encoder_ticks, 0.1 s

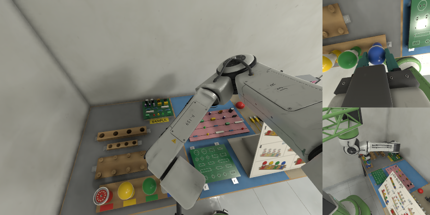R joints 39 79 -122 139 -128 84 -49, 539 79 97, 13 -6 -99, -41 -91 0, 49. Torso joints 540. Base. Camera 506 152 616, 53 -35 -77, -55 -83 0
2497,2948,659,3628,592,2998,1490,49,540,0,0,2048

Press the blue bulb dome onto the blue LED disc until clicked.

2496,2941,647,3619,579,2991,1489,40,540,0,0,2048
